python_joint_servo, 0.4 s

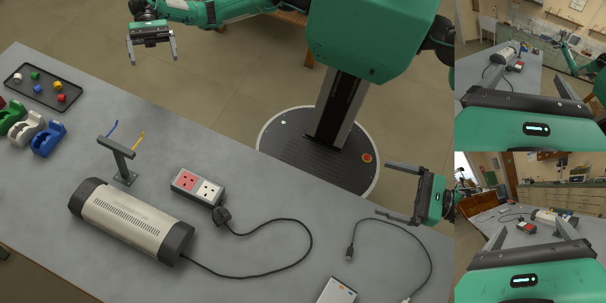R joints -12 46 47 115 -65 65 -46, 474 -483 240, 75 66 -8, 66 -75 5, 106. L joints 37 48 -17 105 128 -63 135, 574 209 261, 14 -99 -7, -98 -15 13, 110. Torso joints 560. Camera 1177 79 1141, -49 -22 -84, -46 89 4
right.servo_j([-0.209, 0.808, 0.814, 2.015, -1.138, 1.128, -0.797])
right.gripper.move(0.106)
left.servo_j([0.641, 0.845, -0.304, 1.835, 2.227, -1.097, 2.364])
left.gripper.move(0.110)
torso.move(0.560)

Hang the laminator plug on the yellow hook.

right.servo_j([-0.154, 0.991, 0.589, 2.034, -1.245, 1.055, -0.689])
right.gripper.move(0.098)
